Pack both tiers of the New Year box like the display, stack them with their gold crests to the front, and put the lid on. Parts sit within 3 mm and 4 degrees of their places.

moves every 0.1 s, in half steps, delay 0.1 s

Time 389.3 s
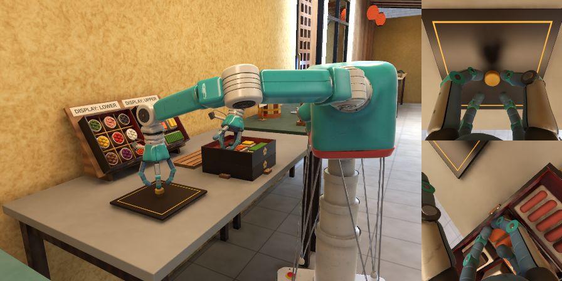C514 R511580523473587458548549572105t500401605i508500623m500519591r492500623e546534614 L454589473500600500480500598040t500527623i527500623m500473623r473500623e517517442

R502476498507500495500i501500500
R502476498517500489500
R499480496528500483500
R499486494537500477500
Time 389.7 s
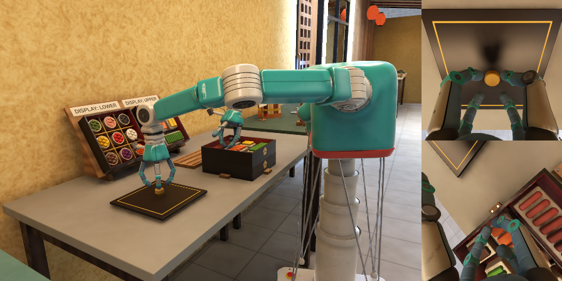C514 R511575523478592466551540576105t500401605i509500623m500519591r492500623e545529611 L454589473500600500480500598040t500527623i527500623m500473623r473500623e517517442

R501488494540500474500
R501488494538500473500
R501490496528500481500
R503492496518500490500
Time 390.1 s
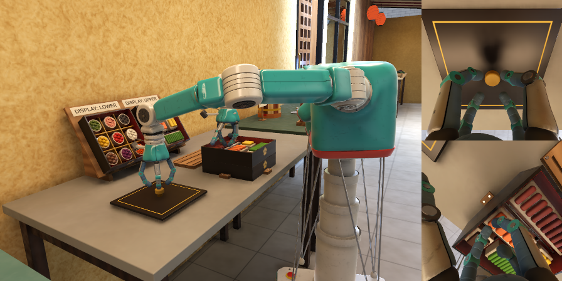C514 R511574522497600494555507583105t500401605i509500623m500519591r492500623e544521592 L454589473500600500480500598040t500527623i527500623m500473623r473500623e517517442

R502494500509500494500
hold
hold
hold
R502486500
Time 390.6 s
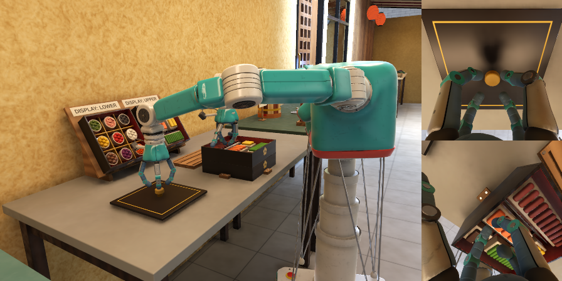C514 R511573522501600500555499584105t500401605i509500623m500519591r492500623e546520585 L454589473500600500480500598040t500527623i527500623m500473623r473500623e517517442

R502468502
R500444512500504502500
R497428526500510500500
R492430549500518500500
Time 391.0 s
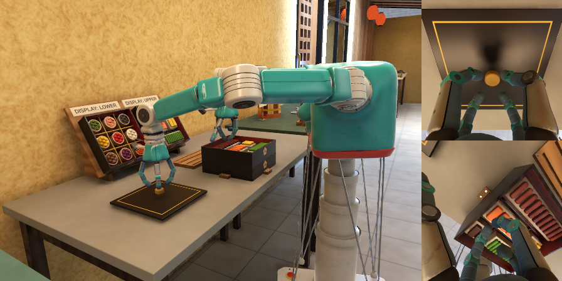C514 R511567523501600500556500583105t500401605i509500623m500519591r492500623e545517586 L454589473500600500480500598040t500527623i527500623m500473623r473500623e517517442

R488446569500524500500
R488468569500522500500
R491486555500518500500
R492494547500516500500
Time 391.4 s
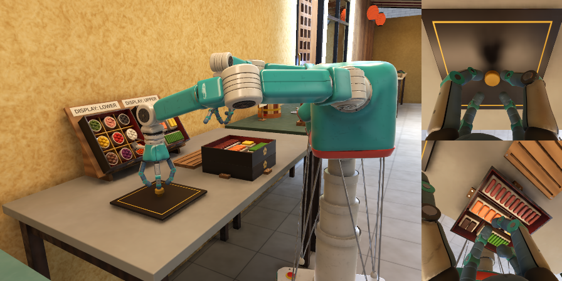C514 R508556537501600500568500573105t500401605i509500623m500519591r492500623e545511598 L454589474500600500480500598040t500527623i527500623m500473623r473500623e517517442

R492496549500516500500
R488498569500524500500
R483500591500532500500
R479500612500536500500
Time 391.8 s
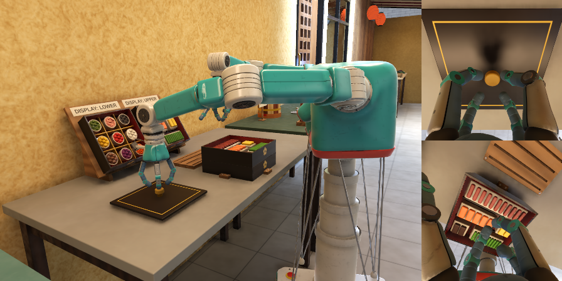C514 R506555549501600500578500562105t500401605i509500623m500519591r492500623e545512609 L454589473500600500480500598040t500527623i527500623m500473623r473500623e517517442

R477498624502540500500e518500590
R476496626502542500500e524496583
R477496624500542500500e527500575
R475496621500540500500e527504567
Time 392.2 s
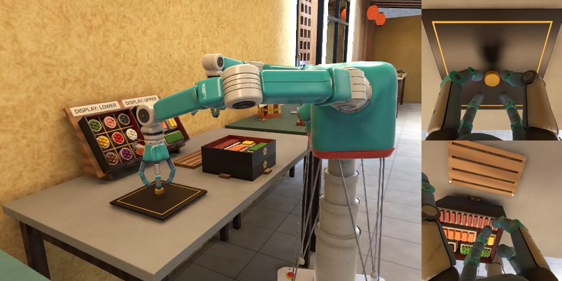C514 R501556575500600500593500536105t500401605i509500623m500519591r492500623e549513627 L454589473500600500480500598040t500527623i527500623m500473623r473500623e517517442

R476498616500538500500e526502554
R481510590500530500500
R489520563502522500500
R495526534502512500500
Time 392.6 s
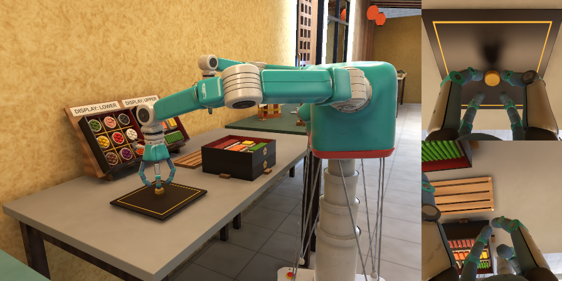C514 R495557600501600499600500509105t500401605i509500623m500519591r492500623e554514640 L454589473500600500480500598040t500527623i527500623m500473623r473500623e517517442

R497522514
R500512502
R502502498
R502498498
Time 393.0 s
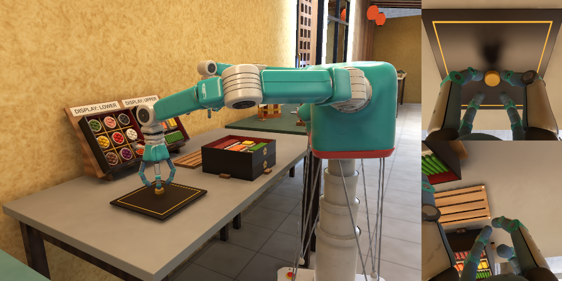C514 R494562605501600500600499503105t500401605i509500623m500519591r492500623e555517642 L454589473500600500480500598040t500527623i527500623m500473623r473500623e517517442

hold
hold
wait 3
L502508500
L502520500
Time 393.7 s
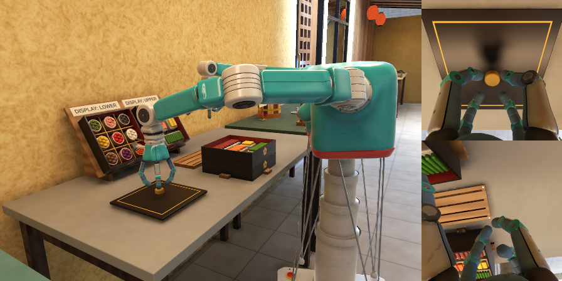C514 R494562605500600500600500504105t500401605i509500623m500519591r492500623e555517642 L454589473500600500480500598040t500527623i527500623m500473623r473500623e517517442

L502526500
L502524500
L502514498
hold
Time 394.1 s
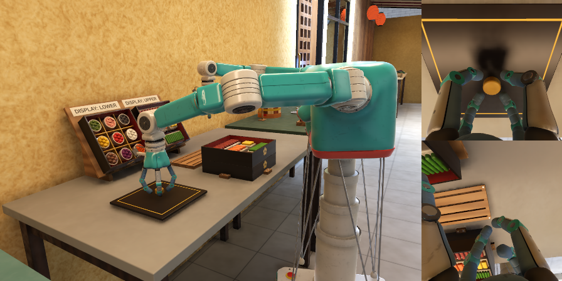C514 R494562605500600500600500504105t500401605i509500623m500519591r492500623e555517642 L454595474500600500480500598040t500527623i527500623m500473623r473500623e517520443

L502496500
hold
Lt500497500i497500500m500504500r503500500
Lt500491500i496500500m500505500r504500500
Lt500496500
Lt500496500i496500500m500505500r504500500
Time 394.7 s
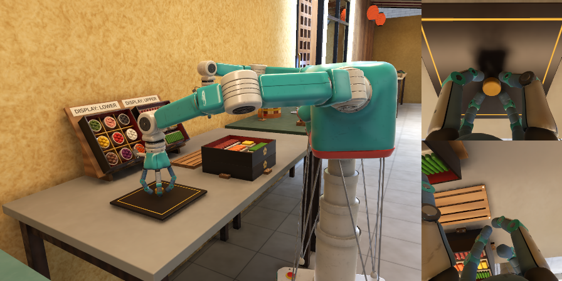C514 R494562605500600500600500504105t500401605i509500623m500519591r492500623e555517642 L454595474500600500480500598032t500522623i524500623m500476623r476500623e517521443

Lt500497500i496500500m500505500r504500500
Li496500500r504500500
Lt500501500i499500500m500501500r501500500
Lt500494497i491500496m500510495r509500496
Lt500486493i481500490m500521489r519500490
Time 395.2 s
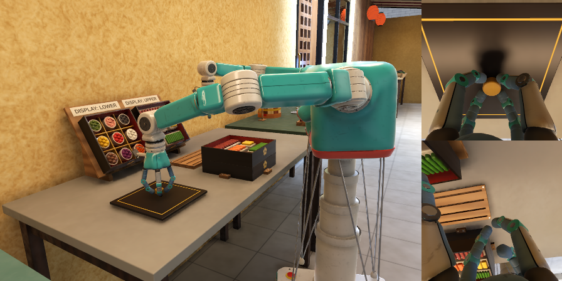C514 R494562605500600500600500504105t500401605i509500623m500519591r492500623e555517642 L454595474500600500480500598025t500519623i519500622m500481623r481500622e517521443

Lt500483491i478500487m500524486r523500487
Li478500487m500524486r523500487
L502488500i479500488r522500487
L502476500
L502452500t500483491i478500487m500524485r523500486
L505432503t500483490i477500486m500525484r524500485
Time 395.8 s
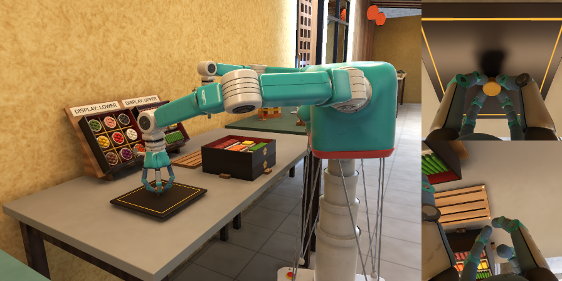C514 R494562605501600500600499504105t500401605i509500623m500519591r492500623e555517642 L454594474500600500480500598021t500517622i517500621m500483622r483500621e517520443

L510406510
L520388521m500525485r523500486
L536386534
L551402549
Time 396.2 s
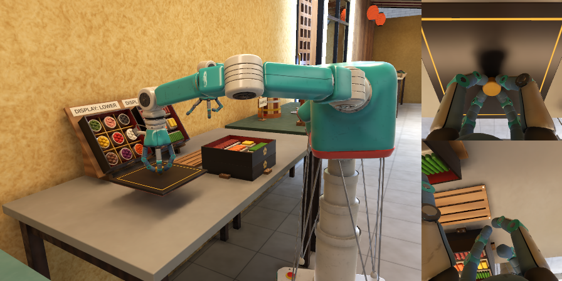C514 R494562605500600500600499504105t500401605i509500623m500519591r492500623e555517642 L457575476500600500480500598020t500517622i517500621m500483622r483500621e519509440

L558432557
L558460557
L546480544
L534490532e503486505
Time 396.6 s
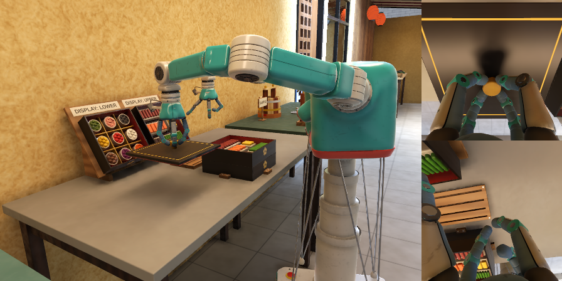C514 R494562605500600500600500504105t500401605i509500623m500519591r492500623e555517642 L468560488500600499480501598020t500517622i517500621m500483622r483500621e522500439

L537496536e503486507
L551496549e500488510
L568494567e499486516
L582494580e496482528
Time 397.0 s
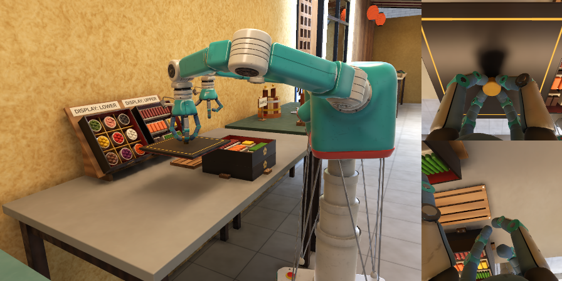C514 R494562605500600500600500504105t500401605i509500623m500519591r492500623e555517642 L477560496500600499480501598020t500517622i517500621m500483622r483500621e522497440

L588494588
L590496588
L592496588
L592494588
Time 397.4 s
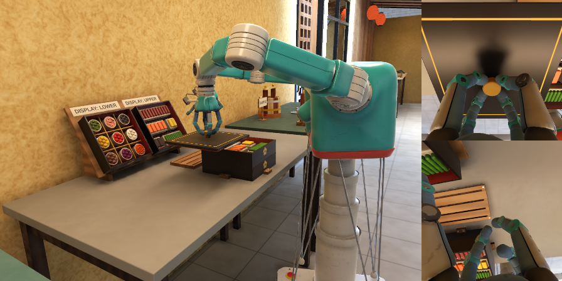C514 R494562605500600500600500504105t500401605i509500623m500519591r492500623e555517642 L496560515500600499480501598020t500517622i517500621m500483622r483500621e521493448

L590494588e495482573
L585496583e499484575
L570506567e499494565
L551518549e500500551
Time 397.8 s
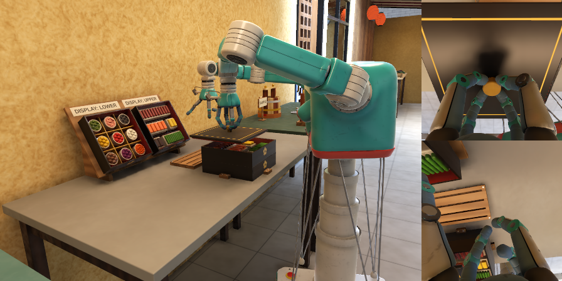C514 R494562605500600500600500504105t500401605i509500623m500519591r492500623e555517642 L516560534500600499480501598020t500517622i517500621m500483622r483500621e520490464

L529524526
L513522509
L504512501
hold
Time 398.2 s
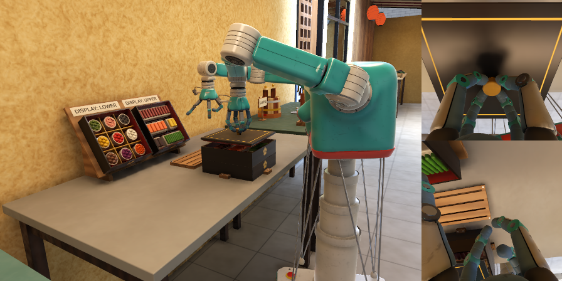C514 R494562605500600500600500504105t500401605i509500623m500519591r492500623e555517642 L523565541500600499480501598020t500517622i517500621m500483622r483500621e520491472

L502496500
hold
L502496500
L502502500
L502508502
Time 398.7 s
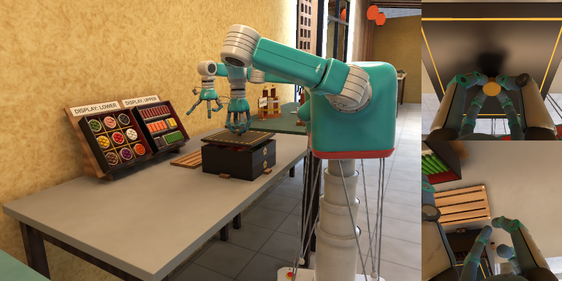C514 R494562605500600500600500504105t500401605i509500623m500519591r492500623e555517642 L523566541500600499480501598020t500517622i517500621m500483622r483500621e520492472

L502512502
L502514502
L502512500
L502508500
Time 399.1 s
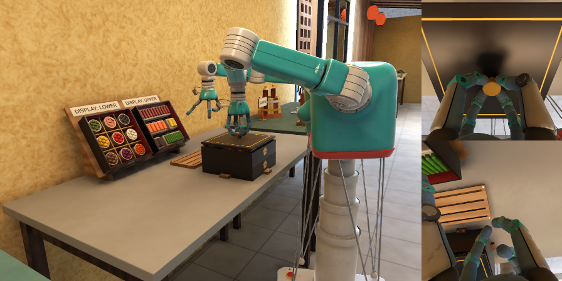C514 R494562605500600500600500504105t500401605i509500623m500519591r492500623e555517642 L523569542500600499480501598020t500517622i517500621m500483622r483500621e519493473

hold
Li478499487m500526484r524499485
hold
hold
